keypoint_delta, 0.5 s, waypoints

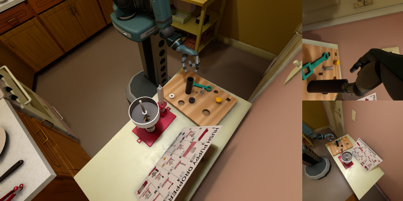R 145 617 553, 3 77 -64, 95 -23 -23, 20, tips 15 22 124, 15 71 126, 7 44 74. Base. Camera 788, -10 85 52, 99 11 0

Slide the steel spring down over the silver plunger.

R551564528502459457516475481t500500500i500500500m500500499 B500500500
